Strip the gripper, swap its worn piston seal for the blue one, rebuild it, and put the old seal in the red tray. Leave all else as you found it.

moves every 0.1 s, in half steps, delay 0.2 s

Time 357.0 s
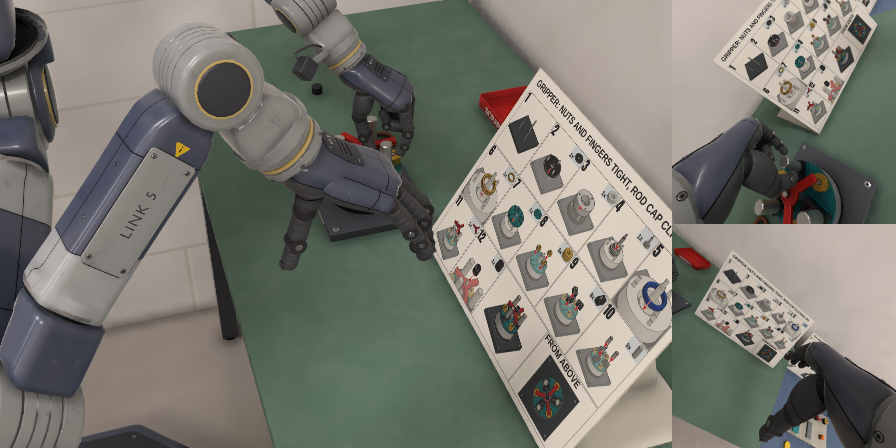C540 R503635406500600500596500528096t515488623i521606624m504606625r487607622l472604602e436635358 L516686520503600501403502525016t515474624i515431626m507456571r490460562l479461557e440610583

Lr500500502
Lm500500502r500500502
L498490501
L498480501
L497472500m500500501
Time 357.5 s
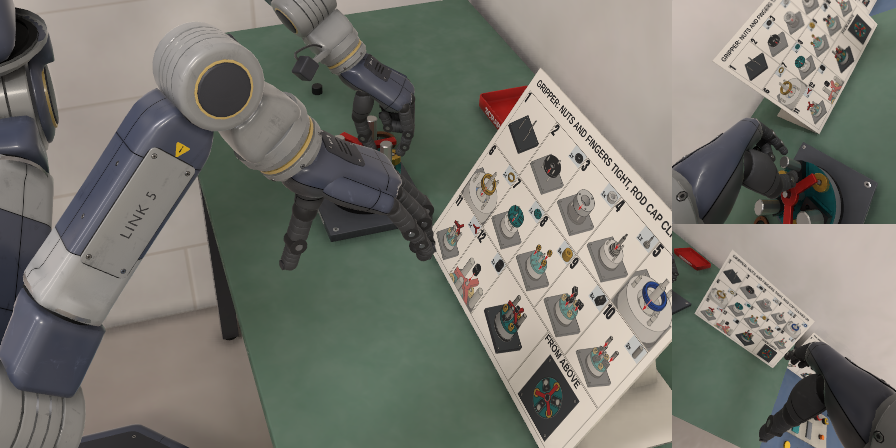C540 R503635406500600500596500528096t515488623i521606624m504606625r487607622l472604602e436635358 L516686520503600501403502525016t515474624i515432626m506456573r490459565l479461560e440610583

L496470501e500476500
Re500498500 L491472523t499502500i500498499e485474513
L482480556500498500500e465478526
L472490583498494501500e443488541
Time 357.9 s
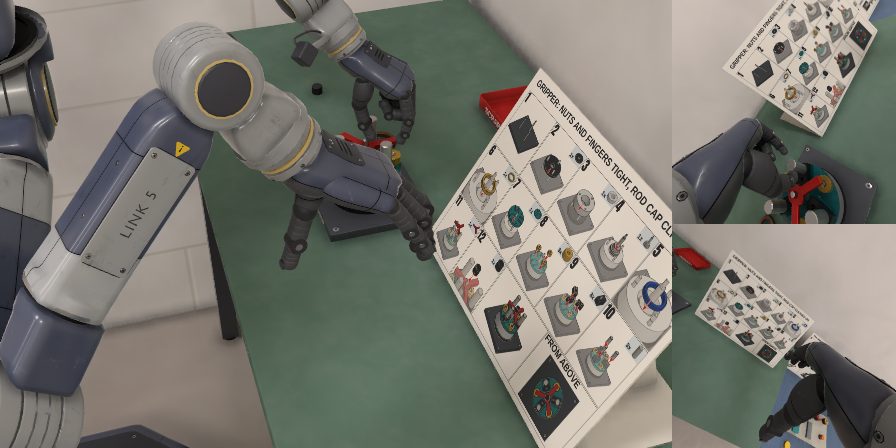C540 R503634406500600500596500528096t515488623i521606624m504606625r487607622l472604602e436634358 L516680521503600501403502525016t515474624i515431626m506456574r490459566l479461560e440607584

L468500596498492501500t500501500i500499500e436492542
L468510599498494501500e434496539
L466522600500494500500e434504533
L468528596500492500500e438510528
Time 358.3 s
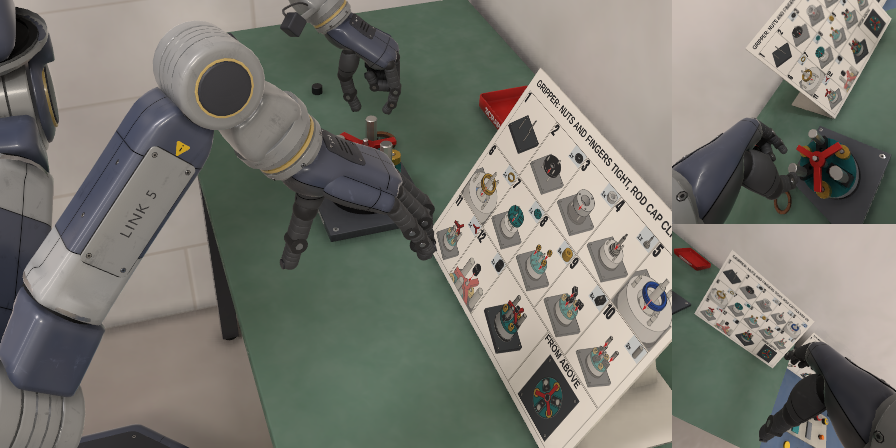C540 R503634406500600500596500528096t515488623i521606624m504606625r487607622l472604602e436634358 L510679539502600501402502521019t515476624i515430625m506456575r490459566l479461560e428603592

L468536594501494502500e445512522
L471538594501494502500e451516517
L471540594498494501500e452514514
L470540592498492501500
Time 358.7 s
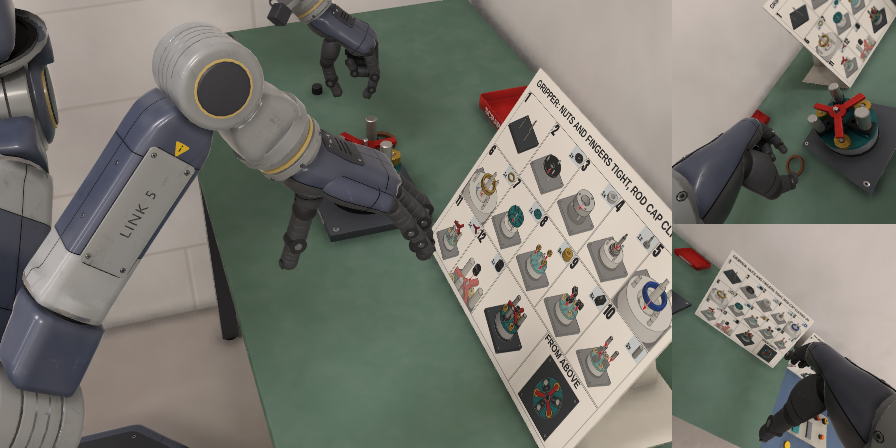C540 R503634406500600500596500528096t515488623i521606624m504606625r487607622l472604602e436635358 L504685560501600501401501516019t515476624i515430625m506456575r490459566l479461560e414604598

L469538595500492500500
L468540594500494500500
L470538592500494500500e458542503
L470538592500494500500e463544499
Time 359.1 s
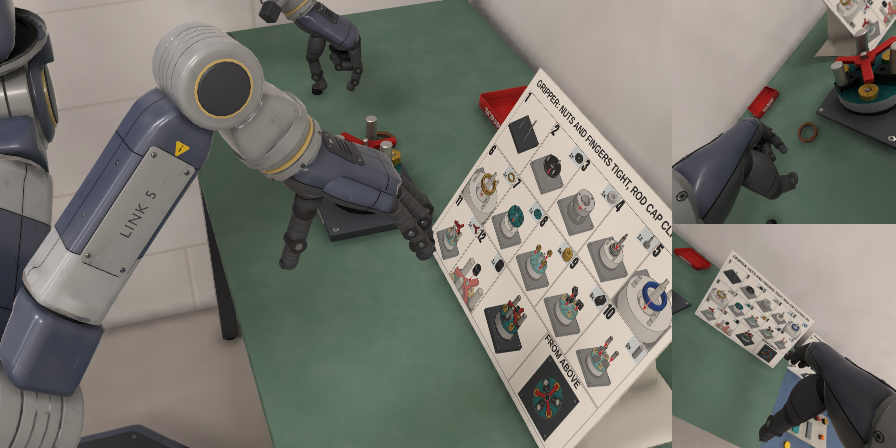C540 R503634406500600500596500528096t515488623i521606624m504606625r487607622l472604602e436634358 L497694581501600500401501511019t515476624i515430625m506456575r490459566l479461560e403609601

L471538594501494502500
L474534581501494502500
L480526563
L486516540502498499500
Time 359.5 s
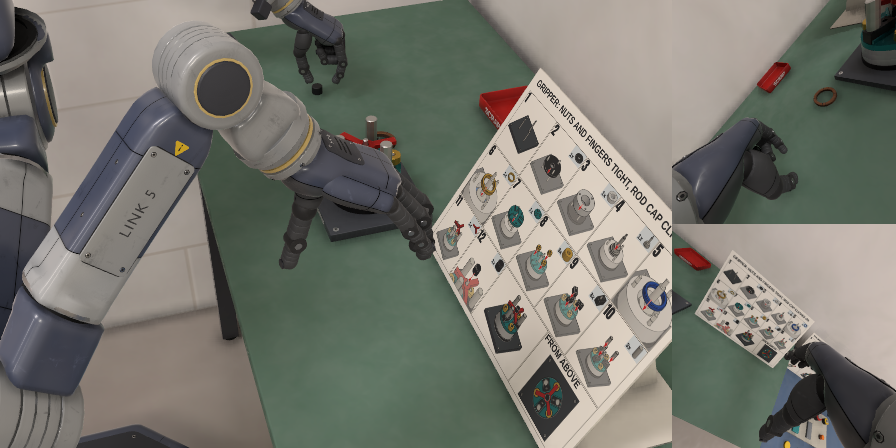C540 R503634406500600500596500528096t515488623i521606624m504606625r487607622l472604602e436634358 L491702599500600500400500507019t515476624i515430625m506456575r490459566l479461560e394620601

L493506516
hold
L497500500
hold
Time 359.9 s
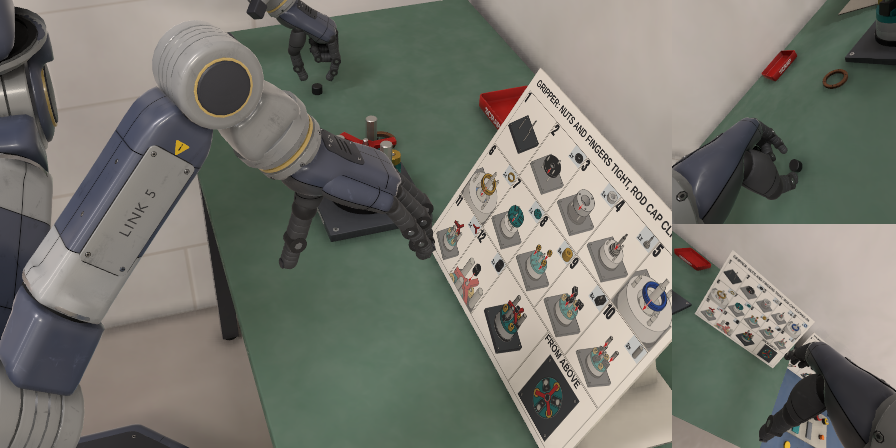C540 R503634406500600500596500528096t515488623i521606624m504606625r487607622l472604602e436634358 L488706608500600500400500505019t515476624i515430625m506456575r490459566l479461560e391626599

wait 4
L500498497
hold
hold
L499512498
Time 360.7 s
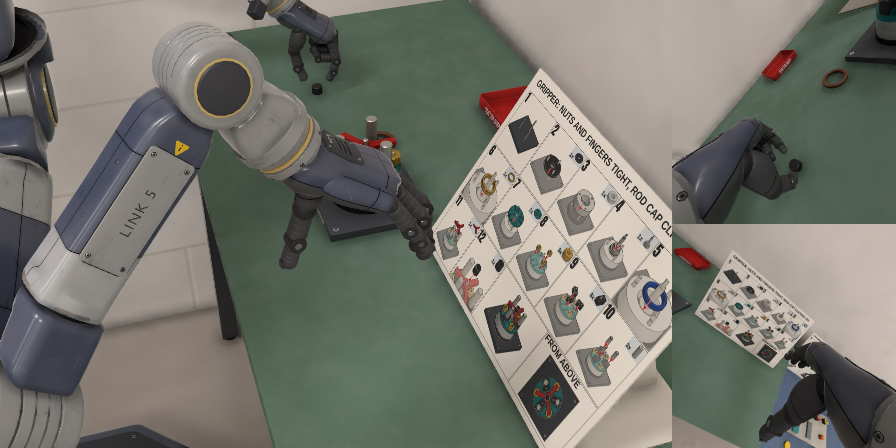C540 R503634406500600500596500528096t515488623i521606624m504606625r487607622l472604602e436634358 L488706608500600500400500505019t515476624i515430625m506456575r490459566l479461560e391626599

L499524498e510510497
L499524498
L499518498
hold
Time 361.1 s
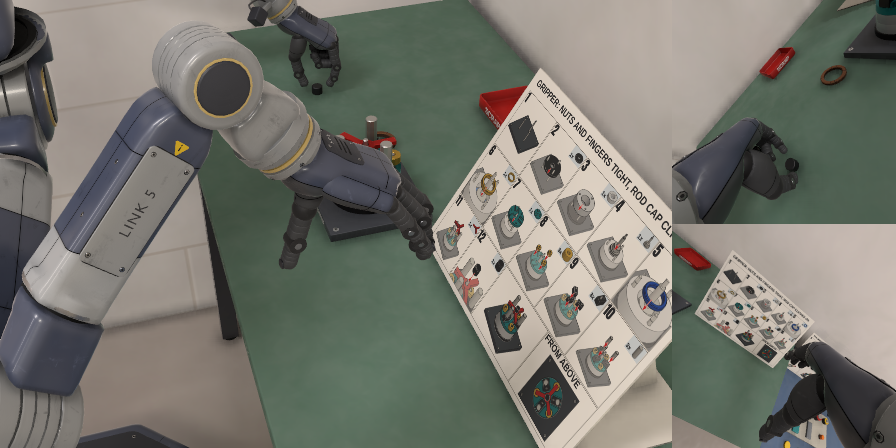C540 R503634406500600500596500528096t515488623i521606624m504606625r487607622l472604602e436634358 L489709608500600500400500505019t515476624i515430625m506456575r490459566l479461560e392627599

hold
hold
Lt500495500i500504500
hold
Lt500495500i500504500
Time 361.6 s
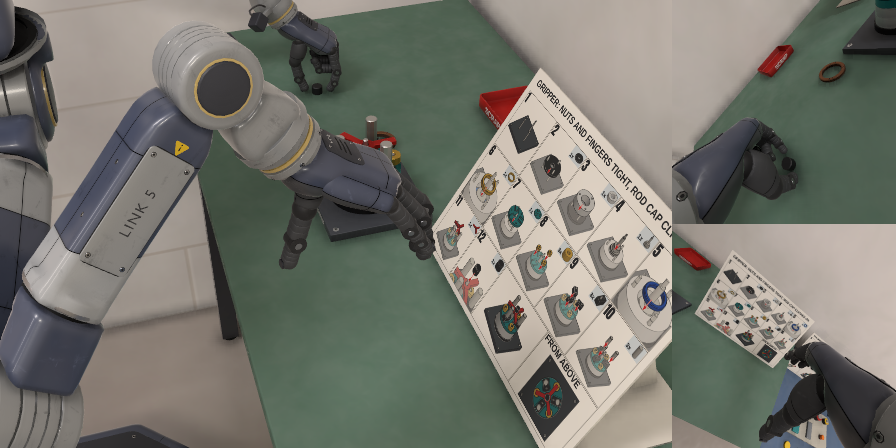C540 R503634406500600500596500528096t515488623i521606624m504606625r487607622l472604602e436634358 L489712608500600500400500505019t515476624i515430625m506456575r490459566l479461560e393629599

Lt500495500i500504500
Lt500496500i500504500
Lt500496500i500504500
Lt500496500i500505500
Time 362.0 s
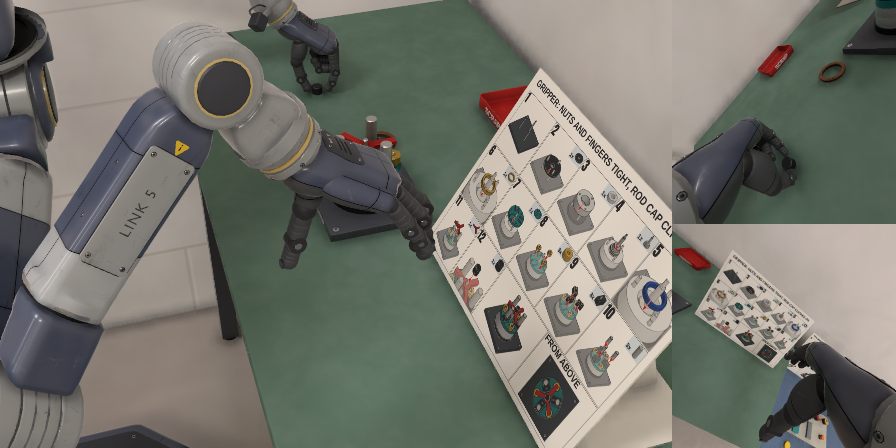C540 R503634406500600500596500528096t515488623i521606624m504606625r487607622l472604602e436634358 L489712608500600500400500505011t515471624i515434625m506456574r490459566l479461560e393629599

Lt500499500i500501500
Lt500495498i500505498m500500498r500500499l500500499
Lt501493498i501507498m500500497r500500497l500500497
Lt501491498i501508498l501500497
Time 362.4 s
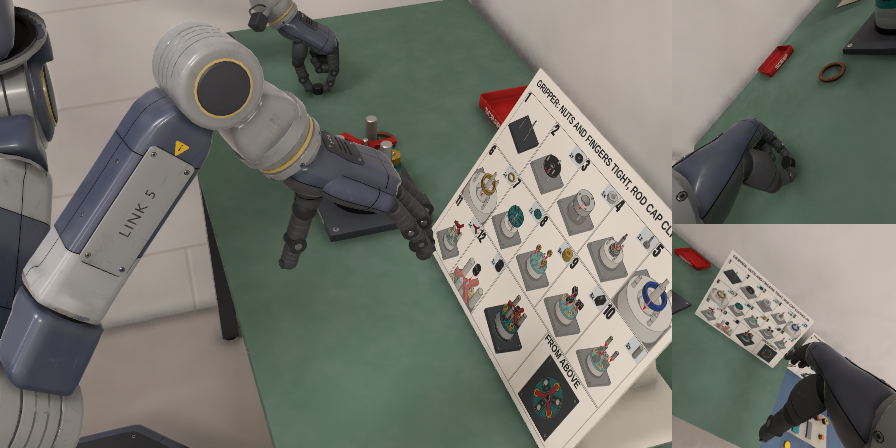C540 R503634406500600500596500528096t515488623i521606624m504606625r487607622l472604602e436634358 L489712608500600500400500505007t515468625i515436626m506456574r490459566l479461560e393629599

Lm500500497r500500497
Lm500500497r500500497l501499498
Li501508498m500500497l500500498
Lm500500497r500500497l500500498
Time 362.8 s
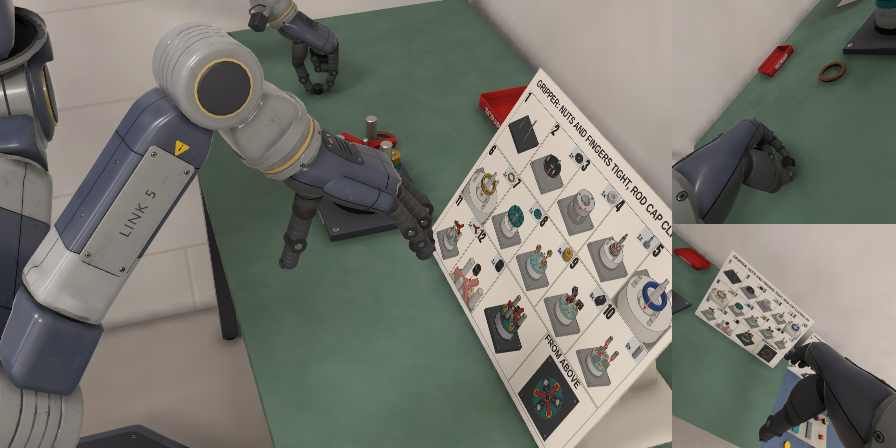C540 R503634406500600500596500528096t515488623i521606624m504606625r487607622l472604602e436634358 L489712608500600500400500505006t515467625i515437625m506456571r490460562l479461557e393629599

L498496501t500491497m500500497r500500497l500500498
L498488501i501509497m500500497l500499498
L502474483m500500497r500499498l500499498
L509458454500502500500m500500497r500499498l500499498
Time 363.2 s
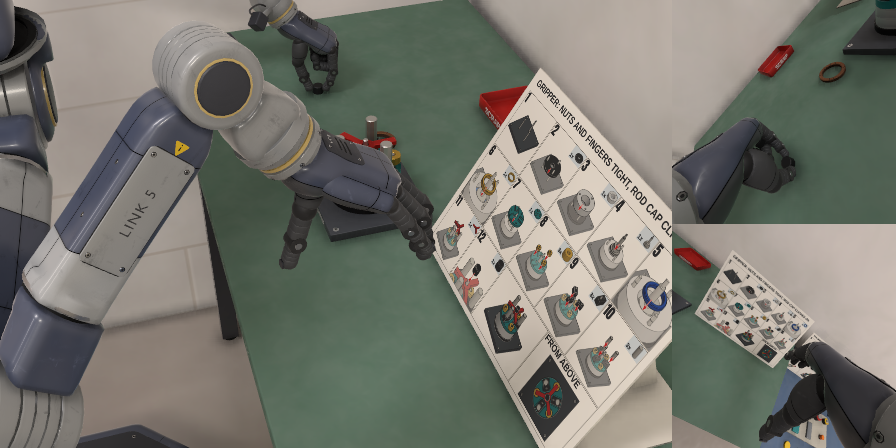C540 R503634406500600500596500528096t515488623i521606624m504606625r487607622l472604602e436634358 L489711608500600500400500505006t515467624i515437626m506456567r490460559l479460554e393629599

L516450428500506500500t501490497m500500497e517446512
L522450410498506501500m500499498r499499499l500499498e529438510
L522454401498506501500i501510497r499499499e541438505
L522456401500508500500e547440500
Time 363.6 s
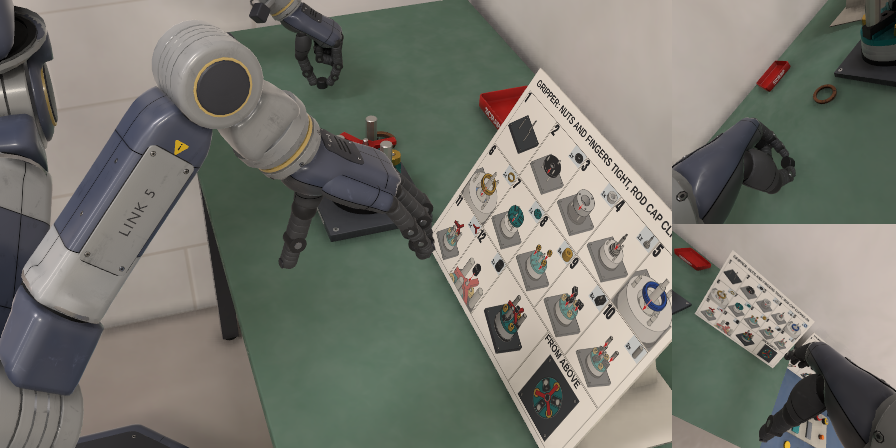C540 R503634407500600500596500528096t515488623i521606624m504606625r487607622l472604602e436634358 L491704599500600500400500507006t515467624i515438625m506456564r490459557l478459552e394621601

L522456401500508500500r500499499e550448495
L521456400498506501500
L521456400498506501500
L522456401500506500500
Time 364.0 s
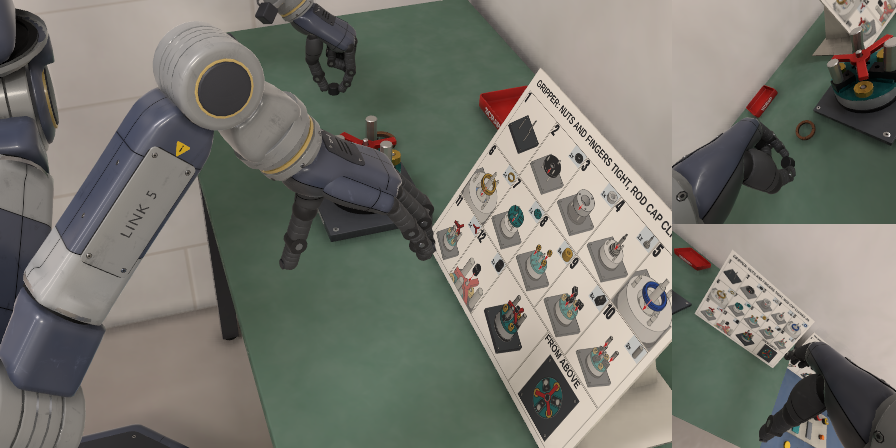C540 R503635406500600500596500528096t515488623i521606624m504606625r487607622l472604602e436635358 L496694578500600500401500512006t515467624i515438625m506455563r490458556l478458551e403608601

L522454401499506498500e551480484
L522456401499506498500e557480479
L523464398500506500500e564488474
L524476397500508500500e569496467
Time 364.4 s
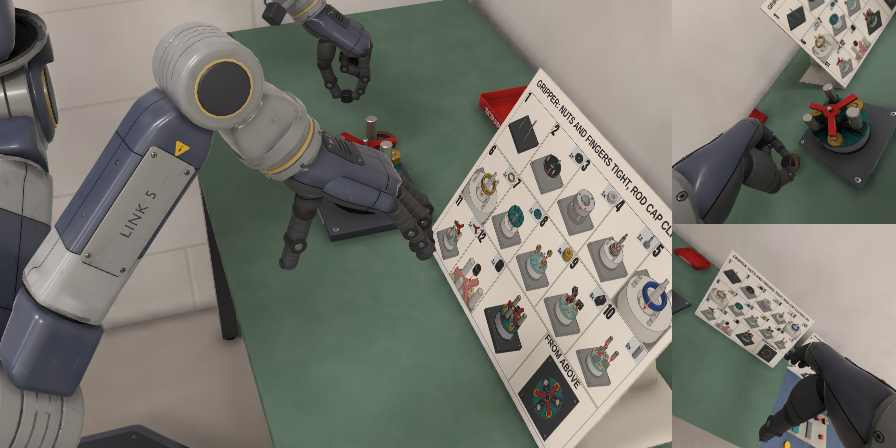C540 R503634406500600500596500528096t515488623i521606624m504606625r487607622l472604602e436634358 L502684556500600500401500517006t515467624i515438625m506455563r490457556l478458551e414602598

L521494405500508500500
L516512425500506500500
L509518451
L502512480
